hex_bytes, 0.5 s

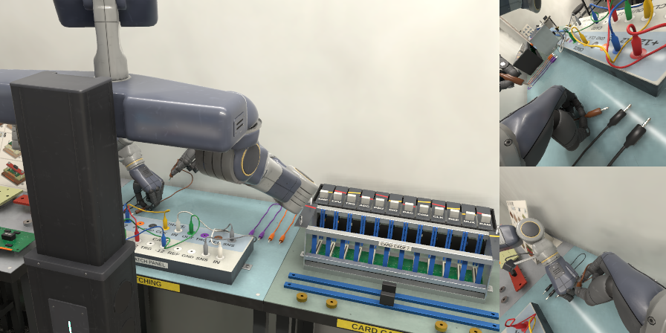R -217 653 1500, -74 64 -20, -13 16 98, 0, tips 14 35 124, 16 55 125, 6 45 63, -10 43 56, -22 42 51. L -305 787 1498, 0 100 0, -82 0 57, 0, tips 18 -37 106, 20 -50 108, 6 -44 67, -10 -41 60, -22 -40 54. Base. Camera 787, 0 39 92, 100 -1 0

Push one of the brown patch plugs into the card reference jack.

803801803800800800FF08008008008008008008008008008008008008008008007C67F7813800800800FFF7F57F47F57FC8117F78017F37F68027F77EB800800800800800800
